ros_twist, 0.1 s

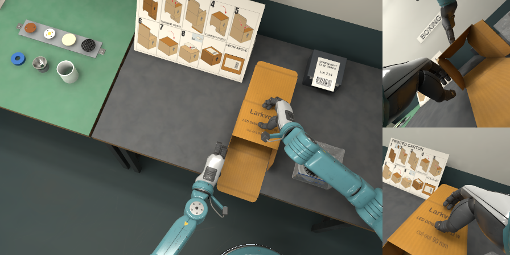R 591 -74 975, 32 37 -87, 85 -51 10, 46, tips 15 17 124, 21 77 125, 5 77 126. L 523 78 875, 58 -34 -74, -63 38 -67, 26, tips 15 -26 124, 21 -67 125, 4 -67 125. Base. Camera 226 233 2102, 31 -6 -95, -21 -98 0

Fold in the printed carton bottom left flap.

right_twist: {linear: {x: -0.003, y: -0.002, z: -0.004}, angular: {x: 0.00, y: 0.00, z: 0.00}}
right_gripper: {position: 0.048}
right_thumb: {thumb_x: 0.000, thumb_y: 0.000, thumb_z: 0.000}
right_index: {index_x: 0.000, index_y: 0.000, index_z: 0.000}
right_middle: {middle_x: 0.000, middle_y: 0.000, middle_z: 0.000}
left_twist: {linear: {x: -0.031, y: -0.118, z: -0.004}, angular: {x: -0.12, y: -0.17, z: 0.01}}
left_gripper: {position: 0.026}
left_thumb: {thumb_x: 0.000, thumb_y: 0.000, thumb_z: 0.000}
left_index: {index_x: 0.000, index_y: 0.000, index_z: 0.000}
left_middle: {middle_x: 0.000, middle_y: 0.000, middle_z: 0.000}
cmd_vel: {linear: {x: 0.000, y: 0.000}, angular: {z: 0.00}}
